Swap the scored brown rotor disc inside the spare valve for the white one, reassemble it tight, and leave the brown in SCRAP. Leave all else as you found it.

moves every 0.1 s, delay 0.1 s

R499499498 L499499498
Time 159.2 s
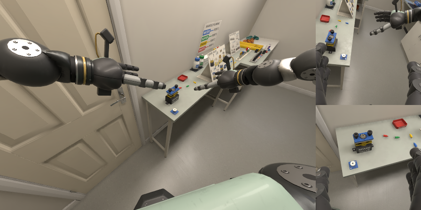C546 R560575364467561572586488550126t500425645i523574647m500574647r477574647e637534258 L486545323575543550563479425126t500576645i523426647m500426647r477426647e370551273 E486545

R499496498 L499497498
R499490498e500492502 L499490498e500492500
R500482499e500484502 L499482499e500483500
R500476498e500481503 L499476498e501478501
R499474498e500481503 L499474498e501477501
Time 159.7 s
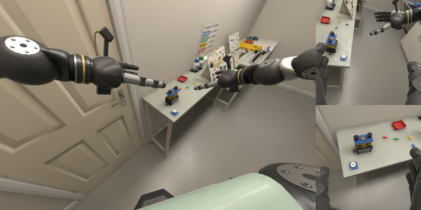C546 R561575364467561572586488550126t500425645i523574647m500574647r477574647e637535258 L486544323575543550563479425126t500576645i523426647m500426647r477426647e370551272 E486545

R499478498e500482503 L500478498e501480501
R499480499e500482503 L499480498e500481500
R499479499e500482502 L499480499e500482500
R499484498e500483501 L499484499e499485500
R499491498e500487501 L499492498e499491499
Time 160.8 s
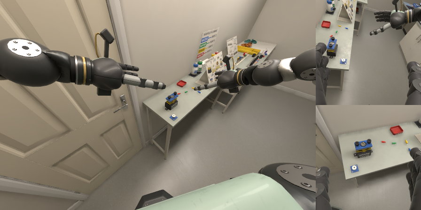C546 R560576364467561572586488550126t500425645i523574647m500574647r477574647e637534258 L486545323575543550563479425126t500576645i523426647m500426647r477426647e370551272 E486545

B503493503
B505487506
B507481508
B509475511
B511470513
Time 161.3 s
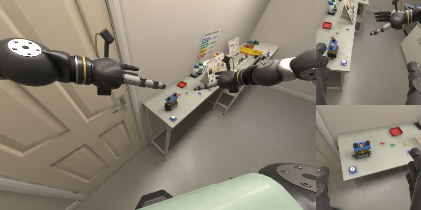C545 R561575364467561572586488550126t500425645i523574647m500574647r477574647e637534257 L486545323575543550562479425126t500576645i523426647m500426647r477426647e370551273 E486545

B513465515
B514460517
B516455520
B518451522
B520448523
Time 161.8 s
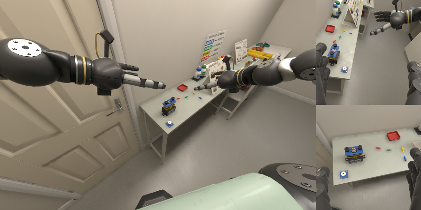C545 R560575364467561572586488550126t500425645i523574647m500574647r477574647e635534256 L486545323575543550562479425126t500576645i523426647m500426647r477426647e368551273 E486545

B521445524
B522441525
B523439526
B524437528
B525436528
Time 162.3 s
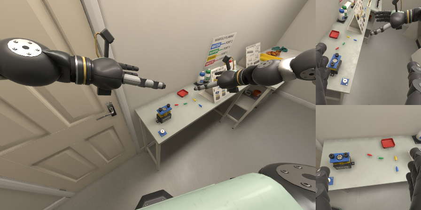C545 R560575364467561572586488550126t500425645i523574647m500574647r477574647e634534255 L486545323575543550563479425126t500576645i523426647m500426647r477426647e367551272 E486545

B525435529
B526433529
B526433530
B525435529
B525435529
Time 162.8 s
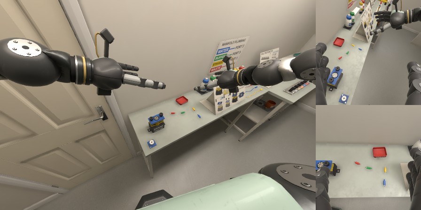C546 R560576364467561572586489550126t500425645i523574647m500574647r477574647e633534254 L486545323575543550563479425126t500576645i523426647m500426647r477426647e367551272 E486545

B524437527
B523437527
B522441526
B522443525
B520446523
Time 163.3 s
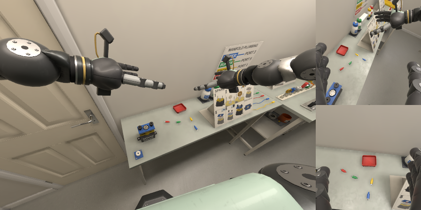C546 R560576364467561572586489550126t500425645i523574647m500574647r477574647e634534255 L485545323575543550563479425126t500576645i523426647m500426647r477426647e367551272 E486545

B519449522
B517454521
B515459518
B514463516
B512468514
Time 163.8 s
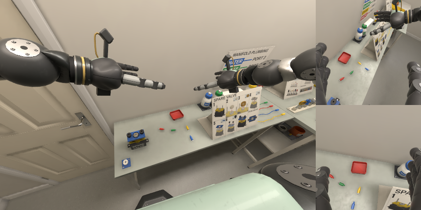C546 R560576363466561572586489550126t500425645i523574647m500574647r477574647e634534256 L485545323575543550563479425126t500576645i523426647m500426647r477426647e367551271 E486545

B510473512
B508479509
B506484507
B503489505
hold
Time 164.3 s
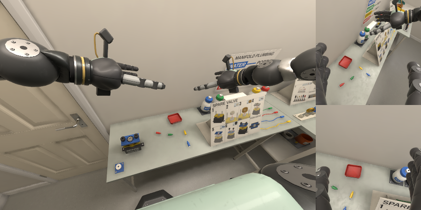C546 R560576363467561571586489550126t500425645i523574647m500574647r477574647e635534257 L485545323575543550563479425126t500576645i523426647m500426647r477426647e368551271 E486545

hold
hold
hold
hold
hold
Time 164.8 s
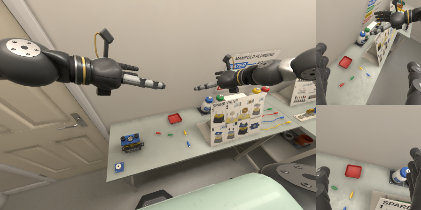C545 R560575364467561572586488550126t500425645i523574647m500574647r477574647e637534258 L486545323575543550563479425126t500576645i523426647m500426647r477426647e370551273 E486545

hold
hold
L499499497
hold
hold
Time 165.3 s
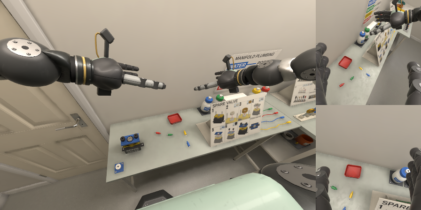C546 R560575364467561572586488550126t500425645i523574647m500574647r477574647e637533258 L486545323575543550563479425126t500576645i523426647m500426647r477426647e370551272 E486545

E512513
E532535
E551556
E554559
E538542
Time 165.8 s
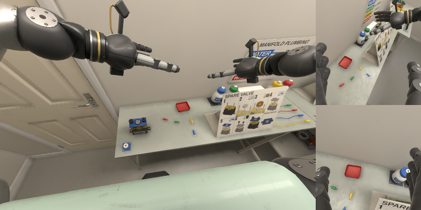C554 R578572355477561576592488538126t500425645i523574647m500574647r477574647e639530240 L499542325581543539552479417126t500576645i523426647m500426647r477426647e377547291 E494554

hold
hold
hold
hold
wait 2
R490508498495507515500t500501500i500499500m500499500r500499500 L497514501500499506500t500498500i500502500m500502500r500502500
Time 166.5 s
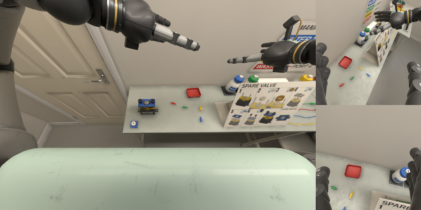C561 R590570349484561577595488529126t500425645i523574647m500574647r477574647e640528228 L508540326585543531543479412126t500576645i523426647m500426647r477426647e384545304 E500560

R480517498489513529500t500505500i500495500m500495500r500495500 L494529503500498512500t500495500i500505500m500505500r500505500
R473520500486515534500t500508500i500492500m500492500r500492500 L492539505499497516500t500492500i500508500m500508500r500508500
R468519500484516534500t500510500i500490500m500490500r500490500 L489544506498496518500t500490500i500510500m500510500r500510500e507487505
R462518499481515533500t500510500i500490500m500490500r500490500 L485546505498496518500t500490500i500510500m500510500r500510500e502476498
R457515497479515531500t500508500i500490500m500490500r500490500 L481546503498497518500t500492500i500510500m500510500r500510500e501474496
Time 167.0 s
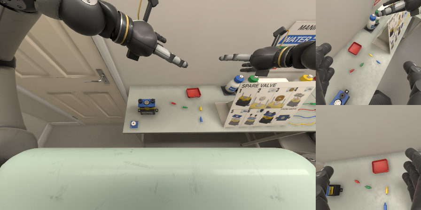C561 R579579348470566569592538504115t500433646i523565647m500565647r477565647e642536236 L505556329572561534551488415115t500568645i523435647m500435647r477435647e387542307 E500560

R454513495477515527500t500507499i500489499m500489499r500489499 L478545502497497518500t500493500i500511500m500511500r500511500e504474497
R453512494475515524500t500506499i500489499m500489499r500489499 L477545501496497519500t500494500i500511500m500511500r500511500e507472499
R454511492473516521500t500506500i500489500m500489500r500489500e482534559 L476544500496498518500t500493500i500511500m500511500r500511500e510473499
R454510489471517517500t500507499i500490500m500490500r500490500e480511555 L476543499496498518500t500493500i500504500m500504500r500504500e512478502
R458508487470519511500t500508499i500489500m500489500r500489500e479493553 L475542497495498518500t500492499i500504500m500504500r500504500e517481505
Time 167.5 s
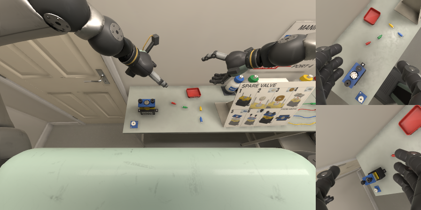C561 R554587345452573549558568455088t500443645i523549646m500549646r477549646e637561263 L493583331545583532557501418088t500557646i523451647m500451647r477451647e388527305 E500560

R465507486470522506500t500510500i500489500m500489500r500489500e478482550 L475541495495499518500t500491499i500504500m500504500r500504500e520481506
R475505486474523501500t500510500i500488500m500488500r500488500e480473541 L477540494495500517500t500499500i500502500m500502500r500502500e523484507
R485503488479522497500t500510500i500495500m500495500r500495500e484464529 L481536493495500515500t500485499i500510499m500510499r500510499e526488509
R492502489482523495500t500510500i500495500m500495500r500495500e484456523 L490536495493501514500t500499500i500502500m500502500r500502500e534489512
R499501490484525493500t500510500e483451518 L503538501489503513500t500497500e543497518
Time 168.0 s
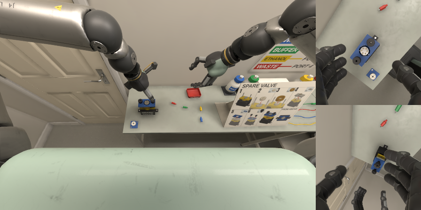C561 R539591338460588526524537410061t500455645i523533646m500533646r477533646e627550286 L481606328516596524556511418073t500548645i523457647m500457647r477457647e400518308 E500560

R504500493488523492500t500506500i500500501m500500501r500500501e484456513 L512538506486503511500t500500499e545510521
R504499497494512495500t500508499i500495499m500495499r500495499e490477507 L516531506487503506500t500499500i500498500m500498500r500498500e537516517
Rt500501500i500499500m500499500r500499500e496494503 L515521503490502503500e526516512
Rt500503500 L508510500495501501500e513509506
R498498498500500500500t500508499i500496500m500496500r500496500 Le503504502
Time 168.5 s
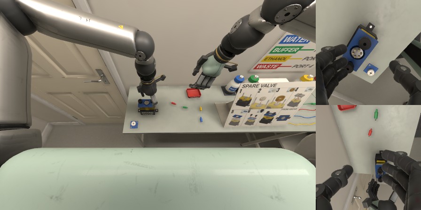C561 R540592335476595519499520402047t500465645i523530646m500530646r477530646e622533290 L486624330500600501551501414069t500544645i523457647m500457647r477457647e420522316 E500560

Rt500520495i500490498m500490498r500490498
R498499498t500501500i500501500m500501500r500501500
hold
hold
L499499499
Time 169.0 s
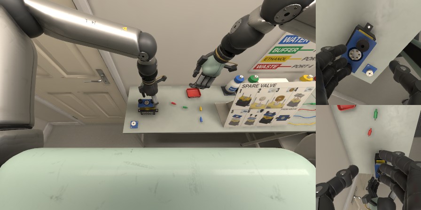C561 R540592335476595519499519402038t500473644i523528646m500528646r477528646e622533291 L486624330500600500550500414070t500544645i523457647m500457647r477457647e420523317 E500560

hold
L499498498500500500500
hold
hold
L501509506500508500500t500499500i500501500m500501500r500501500
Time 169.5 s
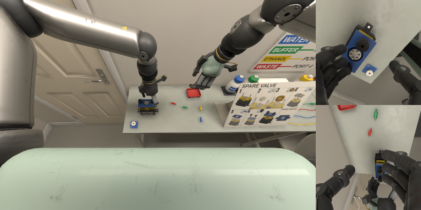C561 R540592335476595519498519402044t500468645i523530646m500530646r477530646e622533291 L486624330500600500550500414070t500544645i523457647m500457647r477457647e420523317 E500560

L503518512500514500500t500496500i500504500m500504500r500504500
L503519511500512500500t500492500i500508500m500508500r500508500
L501516505500508500500t500489500i500510500m500510500r500510500
L500514501t500488500i500512500m500512500r500512500
L499513499t500488500i500512500m500512500r500512500
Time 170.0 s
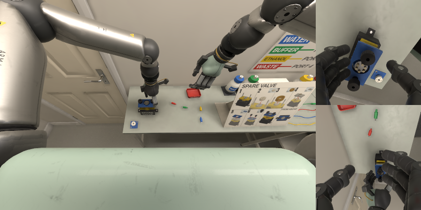C561 R540592335476595519498519402044t500468645i523530646m500530646r477530646e621533291 L488632334500600500535500406057t500538645i523464647m500464647r477464647e424527319 E500560

Lt500488500i500512500m500512500r500512500
L499502499t500488500i500512500m500512500r500512500
Lt500495498i500502499m500502499r500502499
Lt500486495i500508498m500508498r500508498
Lt500498500i500503500m500503500r500503500
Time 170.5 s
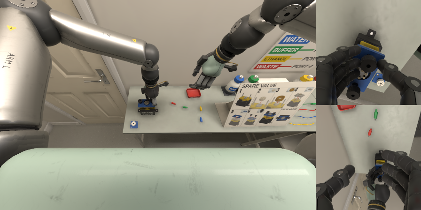C561 R540592335476595519499519402044t500468645i523530646m500530646r477530646e622533291 L488636335500600500534500406026t500523645i523480647m500479647r477480647e425529320 E500560

Lt500496500i500502500m500502500r500502500
L499498499500488500500t500486495i500505498m500508497r500505498
L499499499500467500500t500474487i500511495m500514494r500511495
L499499500501452500500t500473486i500512495m500516494r500512495
L498499501501447500500i500510497m500519493r500510497
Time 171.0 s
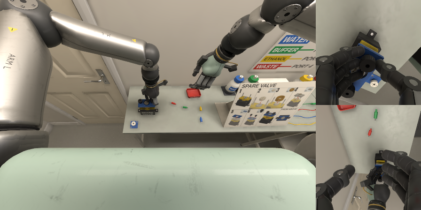C561 R540592335476595519498519402044t500468645i523530646m500530646r477530646e621533291 L488636334500600499555500416021t500518644i523487644m500479646r477487644e424531320 E500560

L497499501501446500500t500477489i500505499m500521493r500505499
L496498502500445500500t500479490i500501500m500521493r500501500e499501500
L495498501500446500500t500482492i500498501m500519494r500498501e500495499
L495499500500446501500t500485494i500496502m500515496r500496502e499501500
L495499500500447501500t500487495i500495502m500514496r500495502e500499500
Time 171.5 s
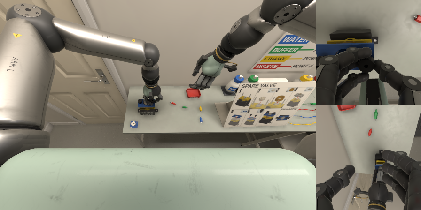C561 R539592335476595519498519402044t500468645i523530646m500530646r477530646e621533291 L488636335500600500600500501020t500516643i523495641m500478647r477495641e422534320 E500560

L495499499501446500500t500489496i500496502r500496502e499500500
L495499498501446500500t500490496i500496501r500496501e499502500
L496499498500446500500t500490496i500497501m500512496r500497501e501500500
L496499498500447501500t500490496m500511497e501500500
L496499498500447501500e502498500
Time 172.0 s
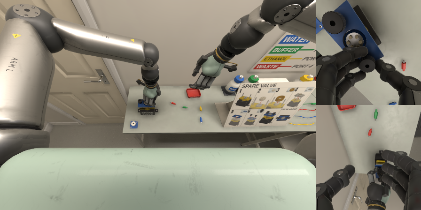C561 R539592335476595519499519402044t500468645i523530646m500530646r477530646e621533291 L488636335501600500552499585021t500518644i523489644m500479647r477489644e422534320 E500560

L497499497500447500500t500488495e500500500
L497499497500446500500i500501500m500512496r500501500e500501500
L497499497500446500500t500487495m500513496e502500500
L498499497500447500500
L498499497500446500500e502499500
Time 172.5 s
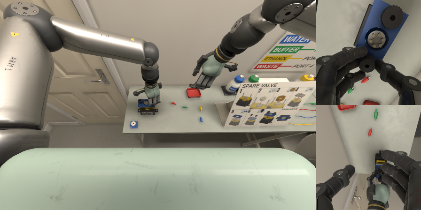C561 R540591335476595519499519402044t500468645i523530646m500530646r477530646e621533290 L488635335500600501456500590021t500518644i523489644m500479647r477489644e422533320 E500560

L498499497499446500500t500489496m500512496e502498500
L499499497500447500500i500499500r500499500
L499499497500446500500t500490497m500512497e502500500
L500499497500446500500t500491497i500499501r500499501
L500499497500447500500e502503501
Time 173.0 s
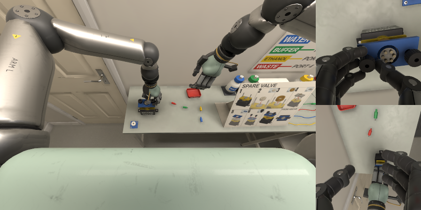C561 R540592335476595519499519402044t500468645i523530646m500530646r477530646e622533291 L488635335500600500402500519021t500518644i523489644m500479647r477489644e422534320 E500560

L500500498500447500500m500511497e502497500
L500500498500447500500t500492497i500499500m500509497r500499500
L500499499500447500500t500496499m500505499
L500499499500447500500t500501500i500500499m500501500r500500499e500504501
L500500499500472500500i500499500m500499500r500499500e504493500
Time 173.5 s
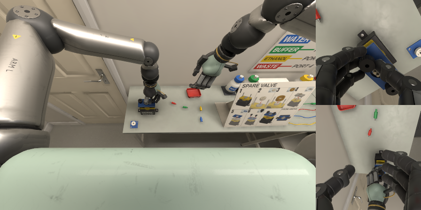C561 R540591335476595519498519402044t500468645i523530646m500530646r477530646e622533291 L488635335500600500439500421022t500519645i523488645m500479647r477488645e421536321 E500560

L500500499500514500500
L499500499500544500500t500500499m500499500e505487498
L499499499500553500500t500501500i500498501m500498500r500498501
L499499499500554500500t500504500i500494501m500495500r500494501
L499499499500554499500t500507500i500490501m500495499r500490501
